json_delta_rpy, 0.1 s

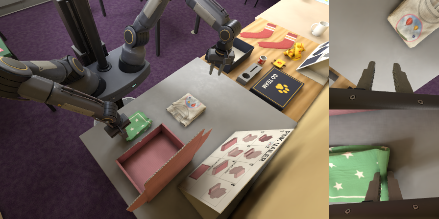R 378 -165 27, 0 10 -99, 0 -99 -10, 11. L 508 343 212, 0 0 -100, -77 -64 0, 31. Base. Camera 792 -285 832, -39 39 -83, 68 73 2

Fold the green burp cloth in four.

{"right": {"position": {"x": -0.2, "y": 1.2, "z": 8.5}, "rotation": {"roll": 0.5, "pitch": 0.0, "yaw": 0.0}, "grip": 0.06}}
